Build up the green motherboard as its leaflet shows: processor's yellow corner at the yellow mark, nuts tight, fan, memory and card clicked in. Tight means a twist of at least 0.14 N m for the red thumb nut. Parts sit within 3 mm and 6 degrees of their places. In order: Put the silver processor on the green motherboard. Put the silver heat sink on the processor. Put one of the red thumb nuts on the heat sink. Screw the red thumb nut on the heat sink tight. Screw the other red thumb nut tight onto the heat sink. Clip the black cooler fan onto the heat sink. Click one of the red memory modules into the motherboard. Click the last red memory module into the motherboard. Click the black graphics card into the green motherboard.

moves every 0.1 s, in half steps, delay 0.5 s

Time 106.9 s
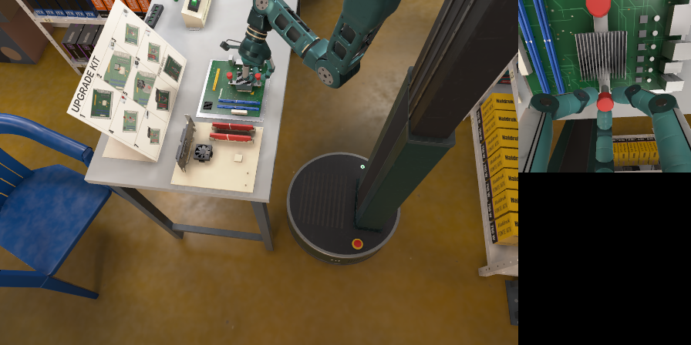C565 R482725439499600500562500578018t500483652i515509652m485508652e537678404

R500498500502604500500t500502499i497498499m503498499
R500498500502588502500t500499500i501500500m499500500
R500498500502552502500t500499500i501501500m499501500
R500500500502520500500t500499500
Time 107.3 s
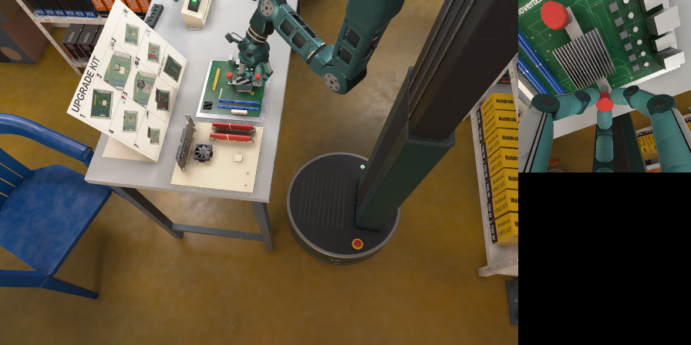C565 R482725440501600500594499535015t500484651i514508651m486508652e542679398

R500500500t500499500
hold
R500500498500494500500
R500502498500462500500
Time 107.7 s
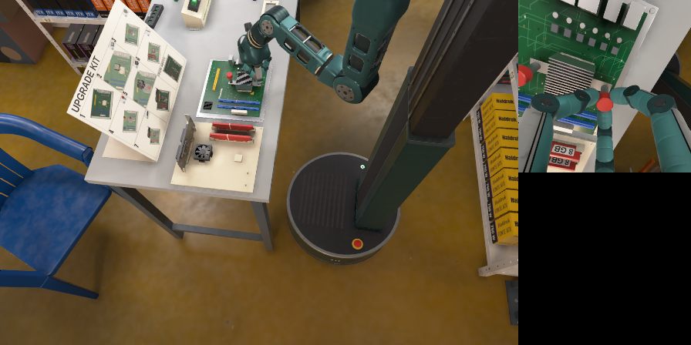C565 R482725440500600500592500461017t500483651i514508652m485508652e548679392

R502502498498428498500
R502502500498404498500
R500502500498392500500
R498500502500388502500
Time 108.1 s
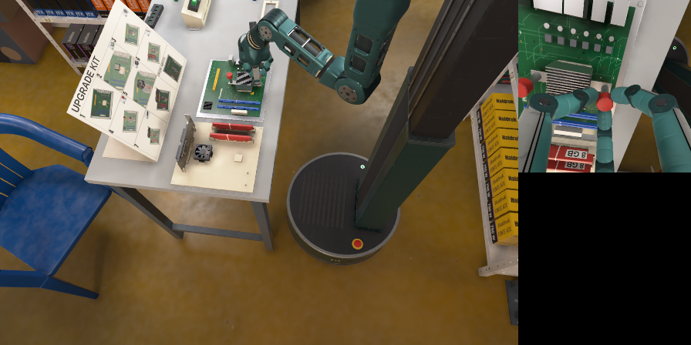C565 R482725440500600500588500453019t500482652i515509652m484509652e549679391

R498498502500388502500t500499501i501501501m502499501
R498498502498396500500t500501500i498499499m503498499
R500500500498418500500t500505498i492496497m508496496
R500500500500484500500t500510496i487493494m512493493
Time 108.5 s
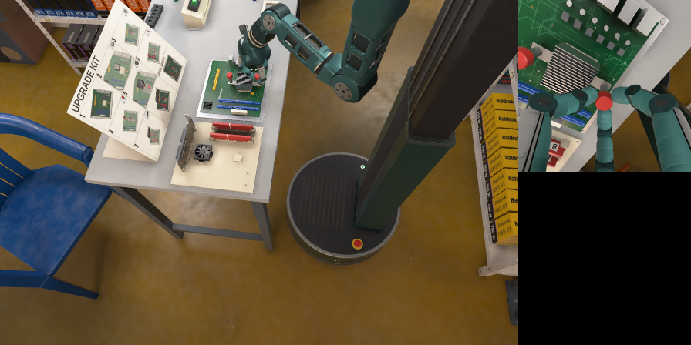C565 R483725439501600500600499497019t500481652i515509652m485509652e546679394

R500500500500552498500
R500500500500594498500t500505498i491495496m509495495
R500500500500608500500i490495495m510494495
R500500500502612500500t500507497i489494494m511494494
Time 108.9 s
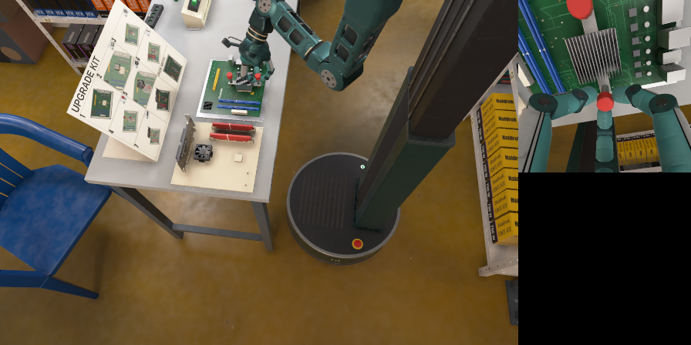C565 R482725439500600500572500570019t500481652i516509652m486508653e538678403

R500500500502612500500t500505498i491495496m508495496
R500500500502604500500t500502499i497498499m503498499
R500498500502582502500t500499500i501500500m499500500
R500500500502516502500t500499500i501501500m499501500
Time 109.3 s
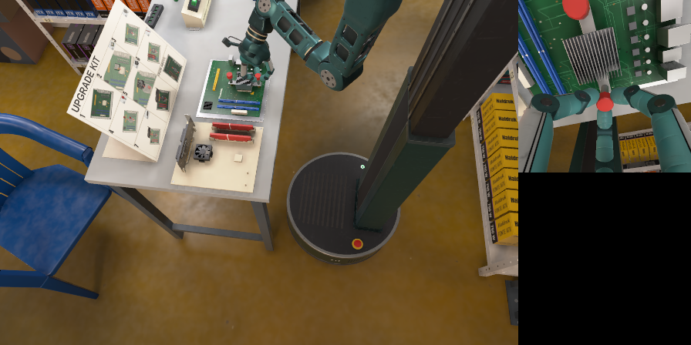C565 R482725439501600500585499553015t500484651i514508652m487508652e540678401

R502500500500450500500t500499500
R502500500500408498500
R500500502500392500500
R498500502500388500500
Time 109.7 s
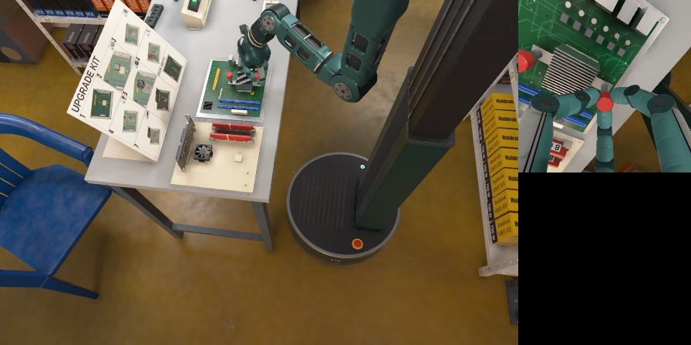C565 R482725439501600499597499476016t500484651i515508652m487508652e547679393

R498500500498388500500t500499500i498499500m501499500
R500500500498396500500t500501500i498499499m502499499
R500500502498418500500t500504499i493496497m507496497
R500500500498482500500t500508497i489494494m511494494
